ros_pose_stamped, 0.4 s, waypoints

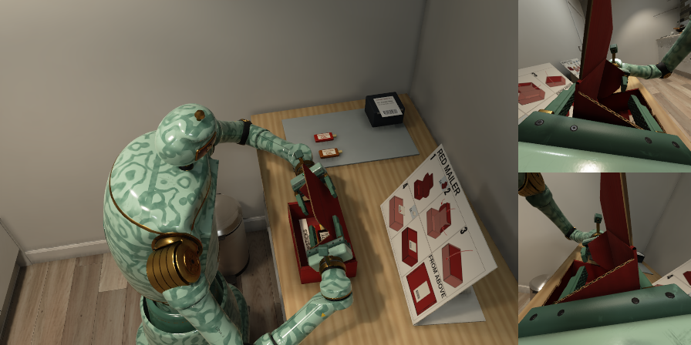R 485 -27 155, -7 100 4, 87 4 49, 65. L 476 56 161, 21 -98 4, -84 -21 -50, 88. Base. Camera 399 -859 1225, -7 70 -71, 100 1 -8
right_pose: {position: {x: 0.4846, y: -0.0271, z: 0.1548}, orientation: {x: -0.327, y: -0.611, z: -0.610, w: 0.384}}
right_gripper: {position: 0.0648}
left_pose: {position: {x: 0.4763, y: 0.0559, z: 0.1605}, orientation: {x: 0.409, y: -0.558, z: 0.660, w: 0.293}}
left_gripper: {position: 0.0885}
base: {forward: 0.0000, left: 0.0000, turn_left: 0.000}

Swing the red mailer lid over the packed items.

right_pose: {position: {x: 0.4713, y: -0.0286, z: 0.1411}, orientation: {x: -0.272, y: -0.630, z: -0.642, w: 0.342}}
right_gripper: {position: 0.0589}
left_pose: {position: {x: 0.4591, y: 0.0686, z: 0.1431}, orientation: {x: 0.352, y: -0.605, z: 0.668, w: 0.253}}
left_gripper: {position: 0.0785}
base: {forward: -0.0003, left: -0.0003, turn_left: 0.001}
